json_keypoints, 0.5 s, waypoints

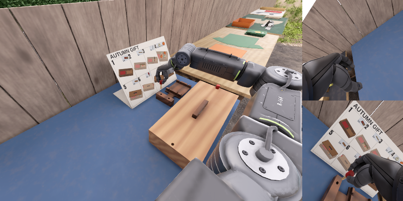R 497 -450 133, 5 0 -100, 100 6 5, 10, tips 13 29 103, 20 53 105, 5 52 104, -8 35 48, -18 35 43. L 282 457 192, 0 0 -100, -92 -40 0, 44, tips 13 -11 105, 17 -67 105, 3 -68 105, -11 -68 102, -24 -70 92. Base. Head -40 43. Camera 114 -54 504, 56 -47 -68, -64 -76 0
{"right": {"points": [490.7, -450.6, 253.0, 482.1, -451.1, 132.3, 512.0, -449.4, 133.9], "thumb": [12.9, 29.5, 103.3], "index": [20.2, 52.6, 104.9], "middle": [4.9, 51.5, 104.4], "ring": [-8.1, 35.3, 47.5], "little": [-18.2, 34.6, 43.2]}, "left": {"points": [282.1, 457.1, 312.0, 252.5, 444.7, 192.0, 311.6, 470.1, 192.0], "thumb": [12.7, -10.8, 104.5], "index": [17.5, -67.4, 105.4], "middle": [3.0, -68.1, 105.2], "ring": [-10.7, -68.0, 102.0], "little": [-23.6, -69.9, 92.1]}, "base": [0.0, 0.0, 0.000], "head": [-0.701, 0.749]}

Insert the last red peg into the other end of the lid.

{"right": {"points": [489.3, -387.3, 299.3, 485.5, -387.5, 178.9, 505.4, -386.3, 180.0], "thumb": [15.0, 45.5, 96.9], "index": [18.4, 43.0, 101.7], "middle": [4.6, 44.2, 101.0], "ring": [-8.3, 34.6, 47.2], "little": [-17.7, 33.8, 43.8]}, "left": {"points": [282.4, 457.4, 311.9, 252.6, 444.8, 191.9, 311.9, 470.3, 191.8], "thumb": [12.8, -10.6, 104.5], "index": [17.4, -67.2, 105.4], "middle": [3.0, -67.8, 105.2], "ring": [-10.7, -68.1, 102.0], "little": [-23.5, -69.9, 92.1]}, "base": [-0.1, -0.1, 0.000]}
